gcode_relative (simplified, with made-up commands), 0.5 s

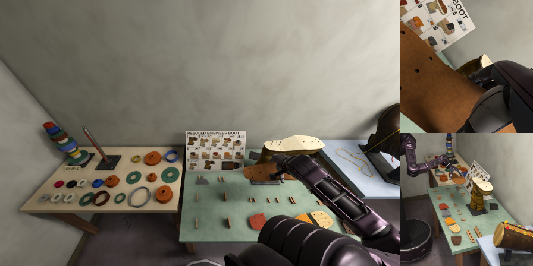R 250 -515 307, -9 -26 -96, 87 -48 5, 81, tips 13 -15 101, 18 92 103, 3 90 105, -11 93 100, -24 86 87. Base. Camera 122 -46 821, 66 -38 -65, -50 -87 0

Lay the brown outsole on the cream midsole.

G91 G1 X15.5 Y-100.8 Z56.2 A0.5 B1.5 C-0.9 S78.5
M100 (thumb) -0.3 -1.0 -0.4
